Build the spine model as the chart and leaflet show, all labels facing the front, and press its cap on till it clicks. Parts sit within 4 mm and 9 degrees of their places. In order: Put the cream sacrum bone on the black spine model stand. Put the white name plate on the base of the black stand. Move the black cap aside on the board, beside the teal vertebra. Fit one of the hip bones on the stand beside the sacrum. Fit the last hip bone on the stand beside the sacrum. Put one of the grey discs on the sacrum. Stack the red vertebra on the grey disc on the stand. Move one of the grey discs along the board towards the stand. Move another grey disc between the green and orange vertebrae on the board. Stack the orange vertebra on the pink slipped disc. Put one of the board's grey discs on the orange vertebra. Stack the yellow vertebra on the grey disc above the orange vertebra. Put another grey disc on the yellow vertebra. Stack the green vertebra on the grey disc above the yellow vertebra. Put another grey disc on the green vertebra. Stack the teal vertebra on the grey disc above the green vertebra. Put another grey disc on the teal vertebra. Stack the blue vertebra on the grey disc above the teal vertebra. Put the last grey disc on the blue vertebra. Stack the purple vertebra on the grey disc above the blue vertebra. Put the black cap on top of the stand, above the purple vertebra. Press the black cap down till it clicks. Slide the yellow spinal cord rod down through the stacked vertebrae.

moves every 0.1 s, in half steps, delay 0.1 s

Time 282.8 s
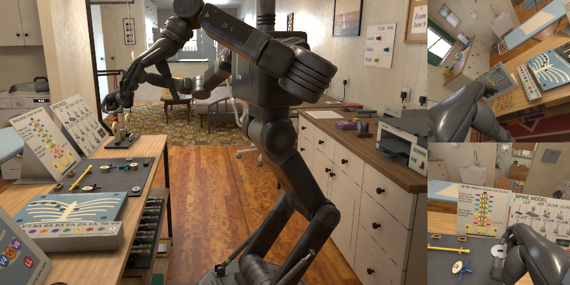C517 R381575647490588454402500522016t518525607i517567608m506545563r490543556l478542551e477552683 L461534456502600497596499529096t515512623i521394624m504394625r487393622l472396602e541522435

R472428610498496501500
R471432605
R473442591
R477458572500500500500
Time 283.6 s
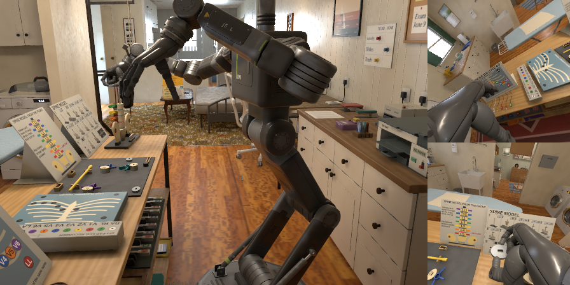C517 R375552677491588453402500518016t518525607i517567608m506545563r490543556l478542551e469539685 L461533456502600497596499529096t515512623i521394624m504394625r487393622l472396602e541522435

R490504510500502500500
hold
hold
hold
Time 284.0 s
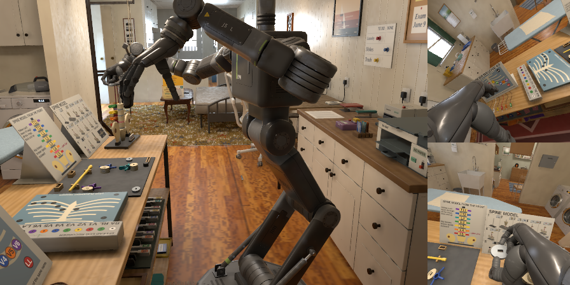C517 R375552678491588453402500519016t518525607i517567608m506545563r490543556l478542551e469539685 L461533456502600497596499529096t515512623i521394624m504394625r487393622l472396602e541522435

B503498495
B512493482
B524485464
B533479450
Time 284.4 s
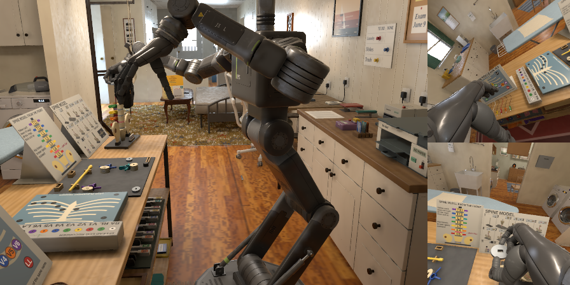C517 R377550691487588455403499526016t518525607i517567608m506545563r490543556l478542551e469539690 L445533464501600497598499521096t515512623i521394624m504394625r487393622l472396602e527522436

R475518513t499505498i502492496 B538475443
B538475441
R494506516 B533478448
B525484461
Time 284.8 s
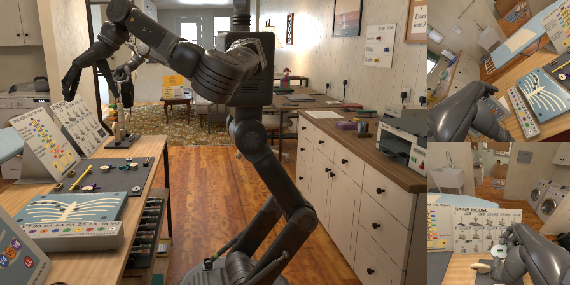C517 R378553721481588456409501540016t517525607i518566608m506545563r490543556l478542551e473539706 L411534486502600497600498506096t515512623i521394624m504394625r487393622l472396602e486522446

R505496504 B513491480
hold
hold
R493502500
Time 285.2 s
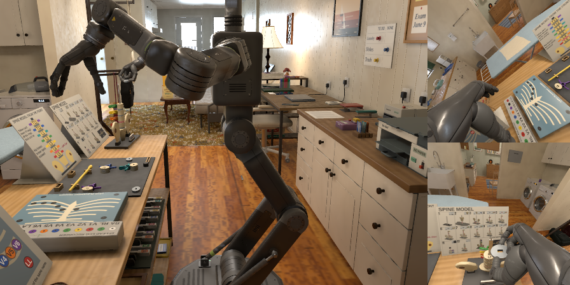C517 R382551727479588457410499544016t517525607i518566608m506545563r490543556l478542551e475539709 L408533490501600497600499503096t515512623i521394624m504394625r487393622l472396602e479521448

R486508505499500498500
R482512510
hold
hold
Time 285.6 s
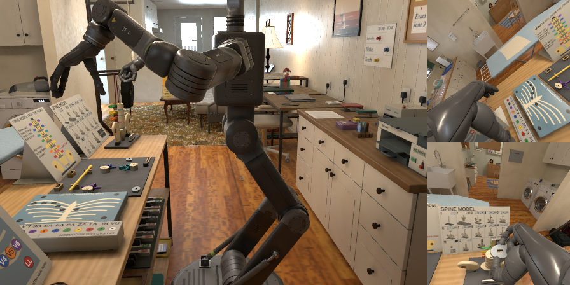C517 R381552727480588457410500543016t517525607i518566608m506545563r490543556l478542551e474539709 L406534491502600497600499503096t515512623i521394624m504394625r487393622l472396602e478522449

hold
R496502508
hold
R490506507 L494504499
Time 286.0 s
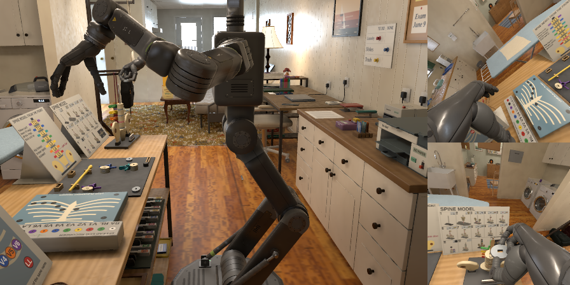C517 R382552727480588457410500543016t517525607i518566608m506545563r490543556l478542551e474539709 L407533491501600497600499503096t515512623i521394624m504394625r487393622l472396602e478522449

hold
L494502499500500500500
hold
hold
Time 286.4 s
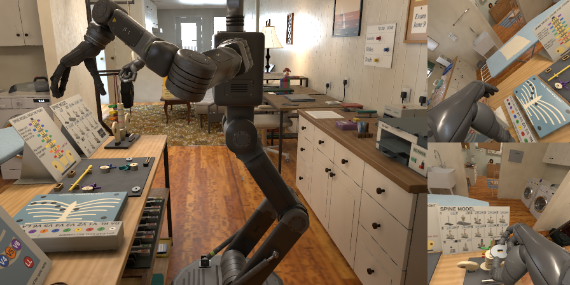C517 R381552727480588457410500543016t517525607i518566608m506545563r490543556l478542551e474539709 L406534491501600496600499503096t515512623i521394624m504394625r487393622l472396602e478522449

R487504506 L495502496
R478506503499500498500
R458508500501500497500
R445510494499500496500
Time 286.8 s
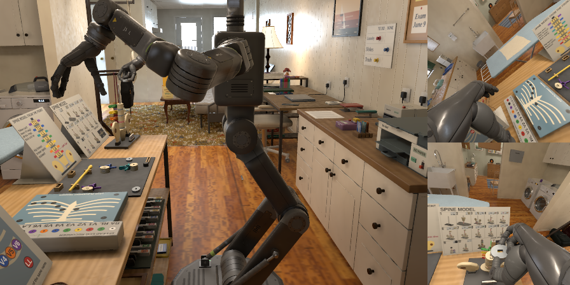C517 R377552726481589458410501543016t517525607i518566608m506545563r490543556l478542551e470538707 L407534491501600496600499503096t515512623i521394624m504394625r487393622l472396602e478522449

R446508496499500496500
R458506500501500497500
R473504504
R485506506
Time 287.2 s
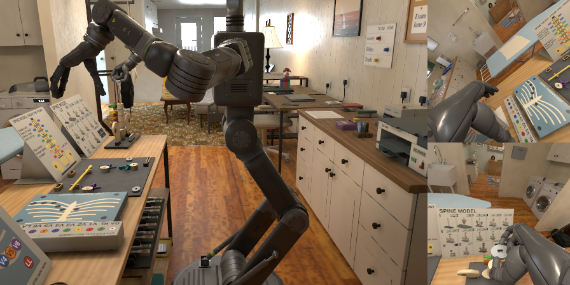C517 R371553724483589457409503542016t517525607i518566608m506545563r490543556l478542551e461536703 L406534491501600497600499503096t515512623i521394624m504394625r487393622l472396602e478522449

R488510508
R490516507
R490524507
R490530507
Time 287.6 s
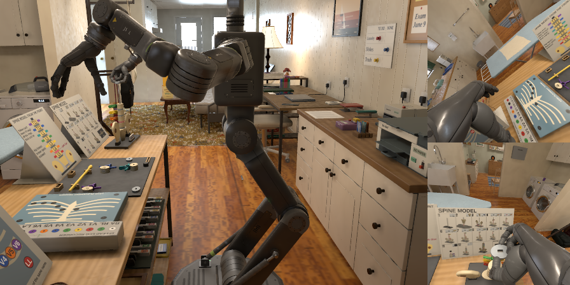C517 R370555724483589458409503542016t517525607i518566608m506545563r490543556l478542551e461537703 L407534491501600497600499503096t515512623i521394624m504394625r487393622l472396602e478522449

R493526507
R493516507
R493510507
hold
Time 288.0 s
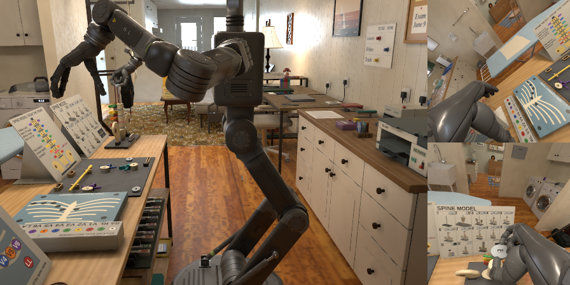C517 R370558724483589458409503542016t517526607i518567608m506545563r490543556l478542551e462539703 L406534491501600497600499503096t515512623i521394624m504394625r487393622l472396602e478522449

hold
R493512507
R493520507
R493542507
R493564507
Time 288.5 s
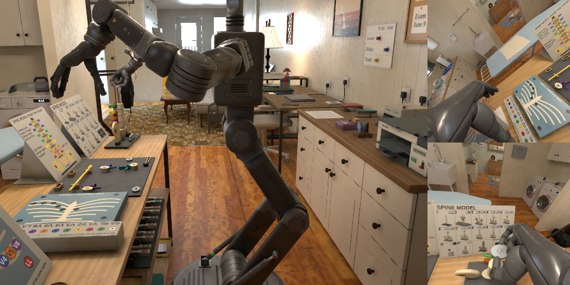C517 R370562724483589458409503542015t517526607i518567608m506545563r490543556l478542551e463540702 L406534491501600497600499503096t515512623i521394624m504394625r487393622l472396602e478522449

R493584507
R493590507
R493574507
R493556507
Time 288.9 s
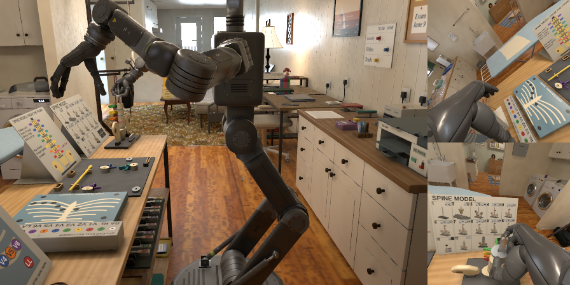C517 R370577724483589457409503542015t517526607i518567608m506545563r490543556l478542551e464546700 L406534491501600496600499503096t515512623i521394624m504394625r487393622l472396602e478522449

R493534507
R493520507
R493512507
hold
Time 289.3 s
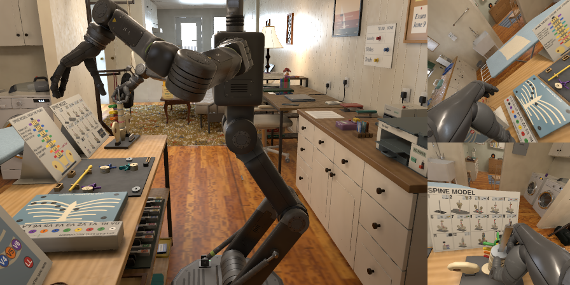C517 R370581724483589457409503542015t517526607i518567608m506545563r490543556l478542551e464547700 L406534491501600497600499503096t515512623i521394624m504394625r487393622l472396602e478522449

Rt501504498
hold
Rt501503499i500494498
R493506507t500501499i500498499
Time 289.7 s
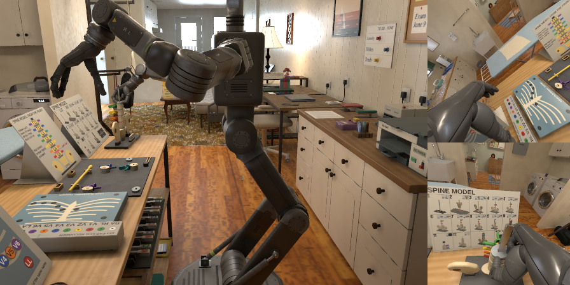C517 R370581724483589458409503542015t517526606i518567608m506545563r490543556l478542551e464547700 L406534491501600496600499503096t515512623i521394624m504394625r487393622l472396602e478522449

Rt499499500i500501500
Rt499498500
Rt499497500i500502500
Rt500497500i500502500
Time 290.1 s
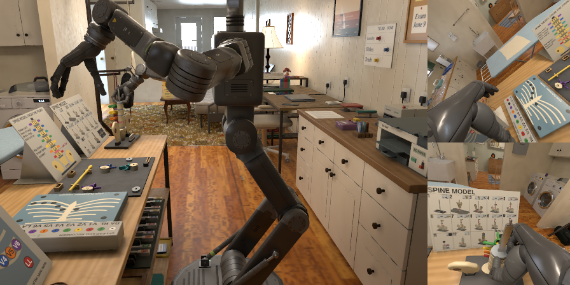C517 R371581724483589458409503542018t516524606i518569608m506545563r490543556l478542551e464547700 L407534491501600497600499503096t515512623i521394624m504394625r487393622l472396602e478522449

Rt499495500i499506499m500500502r500499501l500499501
Ri499507499m500499506r500499502l501498504
Rt500497500i499505499r500498506l500498503
Rm500500506r500499504l501498505
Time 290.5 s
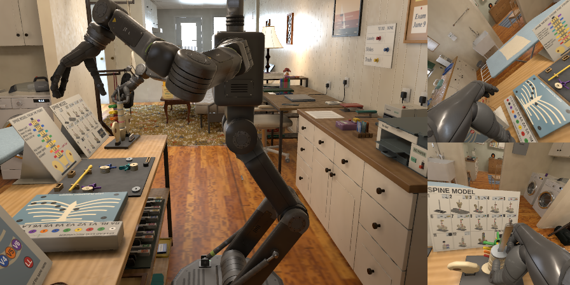C517 R371581724483589458409503542026t516519606i517576607m506544568r490542558l478541554e464547700 L406534491501600497600499503096t515512623i521394624m504394625r487393622l472396602e478522449

Ri499500500m500500506r500498506l500500503
R491502508r500499505l500501503
R491498508i500499500l500500502
R491490508m500500501
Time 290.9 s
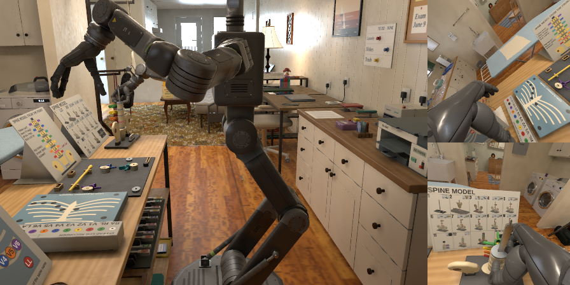C517 R370580724483589458409503542026t516519606i516576607m506544573r490540564l478541557e464547700 L406534491501600497600499503096t515512623i521394624m504394625r487393622l472396602e478522449

R493484507r500500501
R493484507l501500501
R491488508l501500501
R491496508
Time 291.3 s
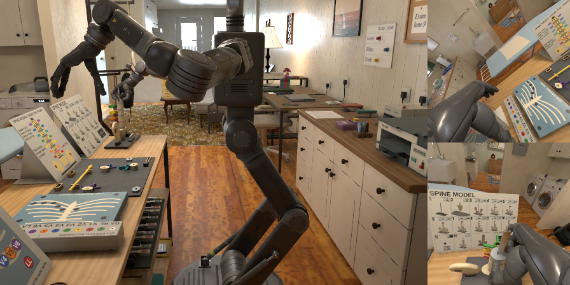C517 R371576724483589458409503542026t516519606i516575607m506544574r490540566l479540559e464546701 L407534491501600497600499503096t515512623i521394624m504394625r487393622l472396602e478522449

Rl500499501
hold
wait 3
R492504506
hold
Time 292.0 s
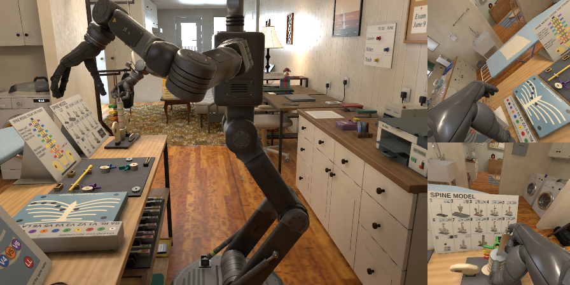C517 R371575724483589458409503542026t516519606i516575607m506544574r490540566l478539560e464546701 L407534491501600497600499503096t515512623i521394624m504394625r487393622l472396602e478522449

R492504506
hold
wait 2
Rt500498504i500503506m500500505
Rt502491513i501513515m499504523
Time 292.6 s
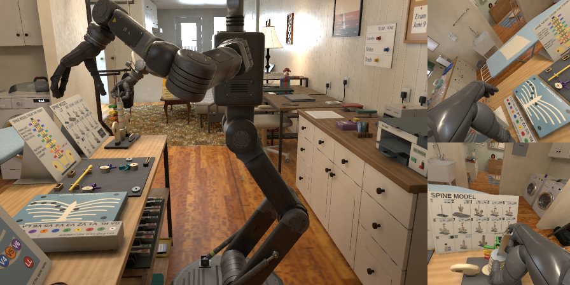C517 R371575724483589458409503542027t516518607i516576609m506544575r490540566l478539560e464546701 L406534491501600497600499503096t515512623i521394624m504394625r487393622l472396602e478522449

Rt501480517i503523517m498527544
Rt497473512i505524510m500552545
Rt498478504i506516502m499556528
Rt499489500m502538511
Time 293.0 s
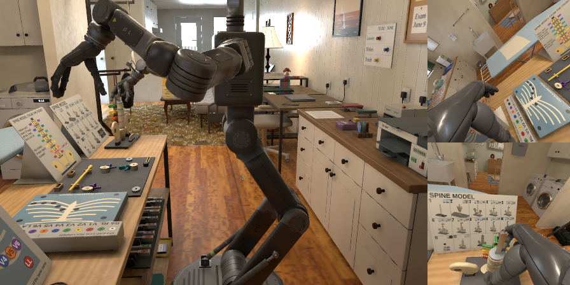C517 R371575724483589458409503542088t515492624i521603625m505587625r490540566l478539560e464546701 L407534491501600496600499503096t515512623i521394624m504394625r487393622l472396602e478522449

Rt500496499i503503500m501520500
hold
Rm501504499
hold
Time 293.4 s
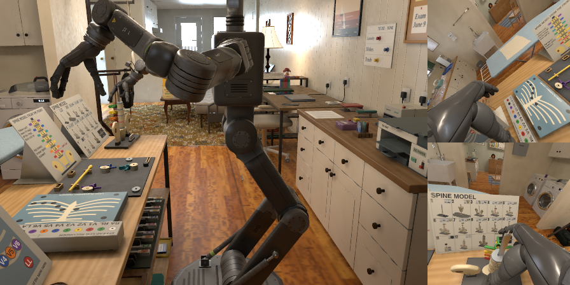C517 R370575723483589458409503542096t515488623i524605625m506606625r490540566l478539560e464546701 L406534491501600497600499503096t515512623i521394624m504394625r487393622l472396602e478522449

hold
hold
hold
hold
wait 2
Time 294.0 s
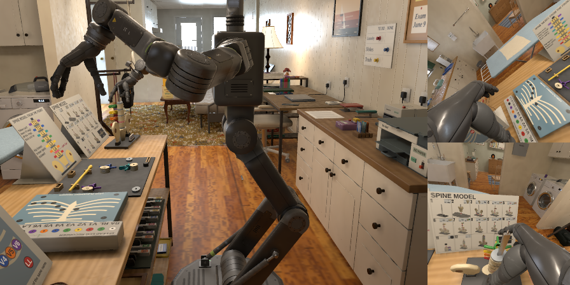C517 R371575723483589458409503542096t515488623i524604625m507606625r490540566l478539560e464546701 L406534491501600497600499503096t515512623i521394624m504394625r487393622l472396602e478522449

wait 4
R492498510
R496490512
R509484528500504500500
R529482541500506500500t500507501i500497500m500497500
R552486544500510500500t500513501i500492500m500491500
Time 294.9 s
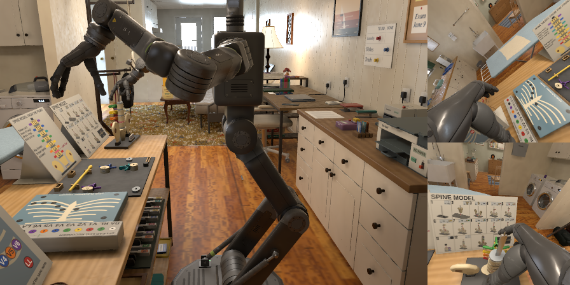C517 R374571728482589458410502544096t515489623i524603625m507606625r490540566l478539560e467544703 L406534491501600497600499503096t515512623i521394624m504394625r487393622l472396602e478522449

R570496534499514498500t500516501i500489500m500488500
R564508502499514498500t500513500m500488500e638512541
R550516467500512500500t500512500i500491499m500488500e621538516
R542530437500516500500i500489500m500488500e613556497
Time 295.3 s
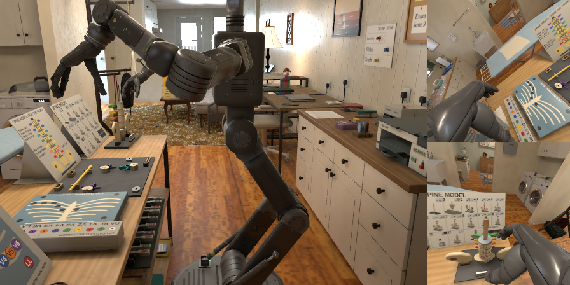C517 R389571727478589460415502552069t515507624i524591625m507591625r490540566l478539560e486548709 L407534491501600496600499503096t515512623i521394624m504394625r487393622l472396602e478522449

R538542411499524498500t500506500i500498500m500498500e612562486
R537550392499528498500t500509500i500497501m500498500r500500498l500500498
R531552383501528497500t500501500i500497500m500496500r500500501l501500500
R526552380501530497500t500501500i500496500m500497500r500501500
